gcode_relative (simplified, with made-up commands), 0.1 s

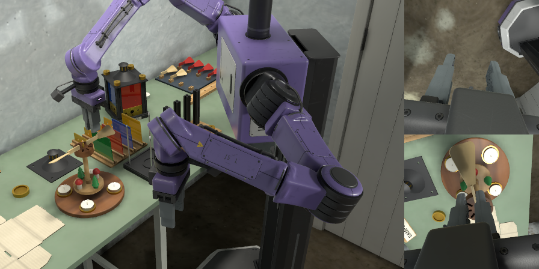R 516 -6 231, -1 -1 -100, -65 76 0, 13. L 330 430 270, 0 0 -100, -43 -90 0, 46. Base. Camera 400 1203 986, -14 -82 -55, -99 15 2

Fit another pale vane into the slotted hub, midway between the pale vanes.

T1 G91 G1 X-8.2 Y-13.8 Z0.3 A0.1 B0.0 C-7.8 S13.2
